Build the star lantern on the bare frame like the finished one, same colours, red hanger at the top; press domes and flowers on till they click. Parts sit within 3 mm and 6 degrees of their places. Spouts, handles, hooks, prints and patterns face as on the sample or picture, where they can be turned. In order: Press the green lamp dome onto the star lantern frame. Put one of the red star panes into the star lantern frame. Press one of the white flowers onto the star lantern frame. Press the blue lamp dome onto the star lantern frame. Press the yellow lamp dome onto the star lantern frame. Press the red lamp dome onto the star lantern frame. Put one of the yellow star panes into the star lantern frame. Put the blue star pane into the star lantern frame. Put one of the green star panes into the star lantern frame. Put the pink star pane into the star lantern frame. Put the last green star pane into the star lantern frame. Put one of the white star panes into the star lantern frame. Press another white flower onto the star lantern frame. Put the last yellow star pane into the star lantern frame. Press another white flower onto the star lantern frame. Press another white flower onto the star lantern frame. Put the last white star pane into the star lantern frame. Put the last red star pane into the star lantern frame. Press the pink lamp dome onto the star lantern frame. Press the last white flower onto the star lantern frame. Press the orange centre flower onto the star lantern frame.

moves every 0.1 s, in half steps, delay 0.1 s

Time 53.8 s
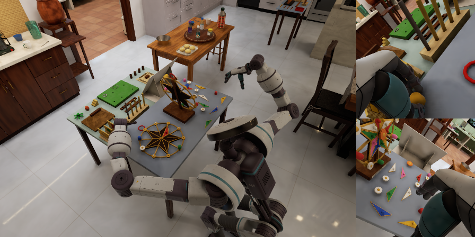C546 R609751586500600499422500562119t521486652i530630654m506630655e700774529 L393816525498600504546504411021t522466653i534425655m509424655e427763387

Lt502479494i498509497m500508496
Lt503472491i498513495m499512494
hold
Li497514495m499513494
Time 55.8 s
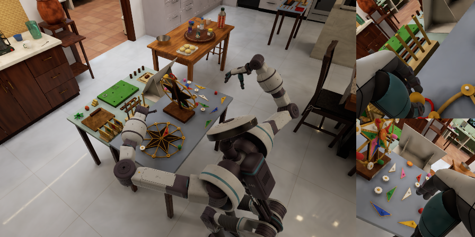C546 R609751586500600499422500562119t521486652i530630654m506630655e700774530 L434802541498600503545504411017t522463653i533425654m508425654e431755403

L595504539502500499500e517500549
L576518530
L547528519
L521536506
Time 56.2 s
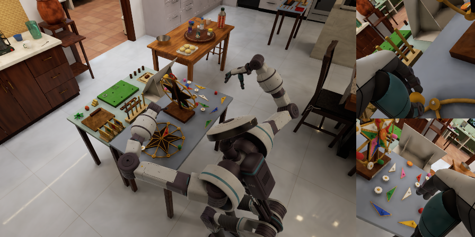C546 R610751587500600499422500562119t521486652i530630654m506630655e700774530 L451804548498600504545505411018t521463653i533425654m508425654e433757411

L507530502
L500518500
hold
hold
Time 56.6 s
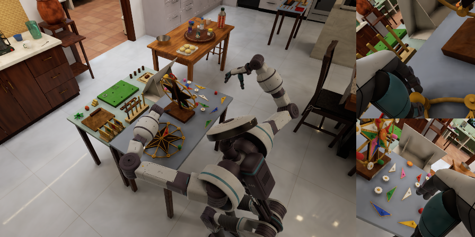C546 R609751586500600499422500562119t521486652i530630654m506630655e700774530 L453810549498600504545505411018t521463653i533425654m508425654e434759411

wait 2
L500500500
L502500501501500502500
L502504501
L502508499
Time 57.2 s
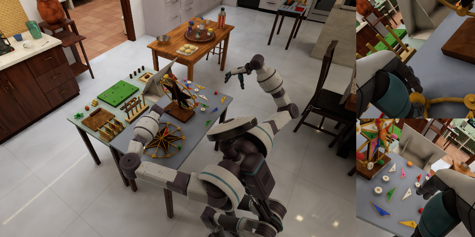C546 R609751586500600499422500562119t521486652i530630654m506630655e700774530 L453810549497600504545505411018t521463653i533425654m508425654e434760412

L500512500
L498512501
L498512501
L500510500
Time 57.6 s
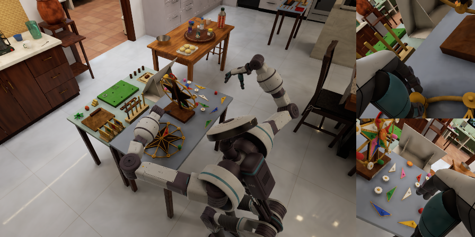C546 R609751586500600499422500562119t521486652i530630654m506630655e700774530 L453812549497600504545505411018t521463653i533425654m508425654e434761412

L500510500
L500514500e500500500
L500518500
L500522500
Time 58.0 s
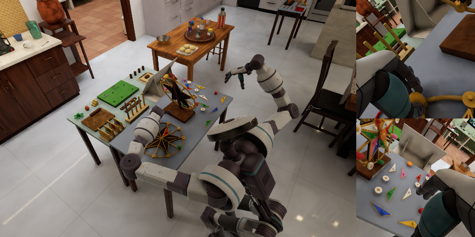C546 R610751586500600499422500562119t521486652i530630654m506630655e700774530 L453813549497600505545506411017t521463652i533425654m508425654e434761412

L498526501
L498530501
L498534501
L498536501
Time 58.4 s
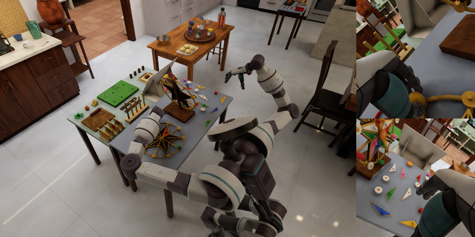C546 R610750586500600499422500562119t521486652i530630654m506630655e700774529 L453813549497600505545506411017t521463652i533425654m508425654e434761412

L498538501
L497504503
L498504501
L499506502500500500500
Lt503473492
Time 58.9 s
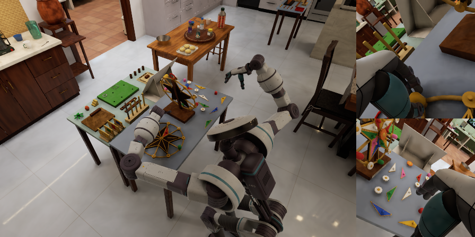C546 R609751587500600499422500562119t521486652i530630654m506630655e700774530 L453813549497600504545505411017t521463652i533426654m508425654e434761412

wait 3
Ri501500500
Ri502500500m501500500
Ri503500500m502500500
Rm503500500
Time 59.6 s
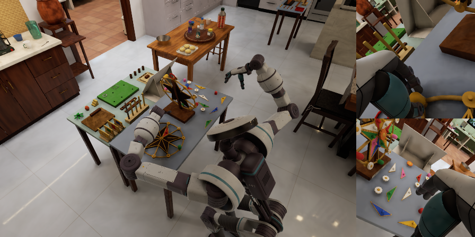C546 R609751586500600499422500562119t521486652i531629654m506630655e700774530 L453813549497600505545505411017t521463653i533425654m508425654e434761412

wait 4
L498502501
hold
hold
hold
